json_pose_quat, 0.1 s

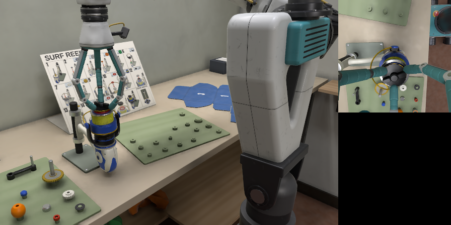R 400 154 208, 0 1 -100, -85 53 0, 32, tips 0 -21 197, 21 12 199, -20 10 198. Camera -204 550 486, 63 -67 -39, -73 -69 1
{"arm": {"position": [0.400, 0.154, 0.208], "rotation": [0.003, -0.485, 0.875, 0.004], "gripper": 0.032, "thumb": [0.000, -0.021, 0.197], "index": [0.021, 0.012, 0.199], "middle": [-0.020, 0.010, 0.198]}}

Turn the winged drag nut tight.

{"arm": {"position": [0.401, 0.154, 0.205], "rotation": [0.001, -0.622, 0.783, 0.001], "gripper": 0.051, "thumb": [0.000, -0.033, 0.200], "index": [0.028, 0.016, 0.200], "middle": [-0.029, 0.016, 0.200]}}
